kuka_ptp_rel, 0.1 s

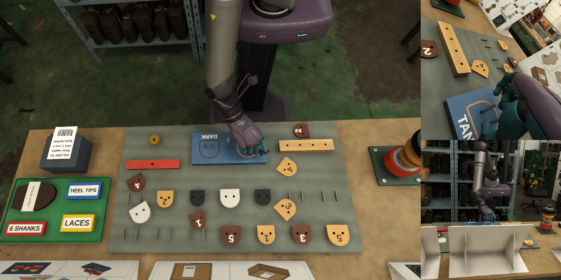R joints 32 48 2 118 -86 -38 20, 453 -72 904, 8 7 -99, 76 64 11, 32, tips 16 15 108, 16 79 109, 7 43 74, -10 40 64, -22 40 58. Torso joints 788. Base. Camera 743 -155 1634, -39 -6 -92, 0 100 -7

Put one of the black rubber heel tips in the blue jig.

PTP_REL {A1 -0.21, A2 -1.40, A3 0.01, A4 0.55, A5 0.12, A6 0.36, A7 1.39}
GRIP(32.1)
